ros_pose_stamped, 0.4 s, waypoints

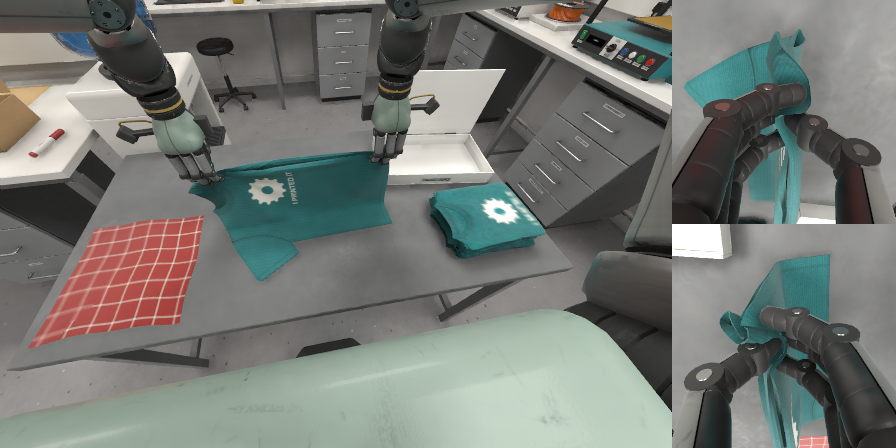R 541 -197 967, 0 -1 -100, -100 0 0, 2, tips 0 -11 144, 23 -8 142, 0 9 147, -23 -2 144. L 539 200 970, 0 0 -100, 100 -1 0, 1, tips 0 9 144, 23 7 141, 0 -10 148, -23 -1 146. Base. Head -10 55. Camera 126 -12 1317, 56 -10 -82, -17 -98 0
right_pose: {position: {x: 0.5410, y: -0.1966, z: 0.9673}, orientation: {x: 0.708, y: -0.706, z: 0.005, w: 0.003}}
right_gripper: {position: 0.0025}
right_thumb: {thumb_x: 0.0000, thumb_y: -0.0112, thumb_z: 0.1440}
right_index: {index_x: 0.0230, index_y: -0.0077, index_z: 0.1425}
right_middle: {middle_x: 0.0000, middle_y: 0.0090, middle_z: 0.1473}
right_ring: {ring_x: -0.0230, ring_y: -0.0020, ring_z: 0.1439}
left_pose: {position: {x: 0.5392, y: 0.2005, z: 0.9699}, orientation: {x: 0.710, y: 0.705, z: 0.000, w: 0.001}}
left_gripper: {position: 0.0009}
left_thumb: {thumb_x: 0.0000, thumb_y: 0.0090, thumb_z: 0.1436}
left_index: {index_x: 0.0230, index_y: 0.0068, index_z: 0.1410}
left_middle: {middle_x: 0.0000, middle_y: -0.0096, middle_z: 0.1483}
left_ring: {ring_x: -0.0230, ring_y: -0.0013, ring_z: 0.1456}
base: {forward: 0.0000, left: 0.0000, turn_left: 0.000}
head: {pan: -0.174, tilt: 0.961}

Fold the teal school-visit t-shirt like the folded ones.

right_pose: {position: {x: 0.5418, y: -0.1976, z: 0.9571}, orientation: {x: 0.707, y: -0.707, z: 0.006, w: 0.003}}
right_gripper: {position: 0.0000}
right_thumb: {thumb_x: 0.0000, thumb_y: 0.0108, thumb_z: 0.1318}
right_index: {index_x: 0.0230, index_y: -0.0117, index_z: 0.1402}
right_middle: {middle_x: 0.0000, middle_y: -0.0075, middle_z: 0.1401}
right_ring: {ring_x: -0.0230, ring_y: -0.0077, ring_z: 0.1409}
left_pose: {position: {x: 0.5400, y: 0.2017, z: 0.9597}, orientation: {x: 0.709, y: 0.705, z: 0.001, w: 0.000}}
left_gripper: {position: 0.0000}
left_thumb: {thumb_x: 0.0000, thumb_y: -0.0122, thumb_z: 0.1313}
left_index: {index_x: 0.0230, index_y: 0.0072, index_z: 0.1406}
left_middle: {middle_x: 0.0000, middle_y: 0.0090, middle_z: 0.1402}
left_ring: {ring_x: -0.0230, ring_y: 0.0089, ring_z: 0.1406}
base: {forward: 0.0000, left: 0.0001, turn_left: 0.000}
